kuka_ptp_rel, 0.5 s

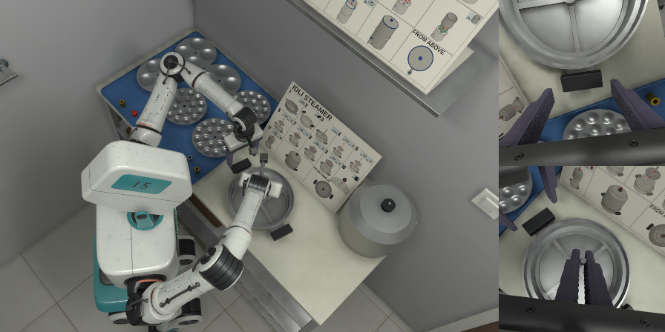R joints 141 -1 -126 93 -34 35 0, 449 142 1012, 23 45 -87, 89 -45 0, 8. L joints 130 59 -119 116 -70 87 -18, 394 276 953, 0 1 -100, -93 -36 0, 88. Torso joints 289. Base. Camera 214 -495 2394, 12 45 -88, 99 -15 6

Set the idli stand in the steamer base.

R: PTP_REL {A1 -0.29, A2 -0.13, A3 -0.03, A4 -0.25, A5 0.00, A6 0.08, A7 -0.07}
R: GRIP(36.3)
L: PTP_REL {A1 -0.04, A2 -0.02, A3 -0.01, A4 -0.08, A5 0.00, A6 -0.01, A7 -0.06}
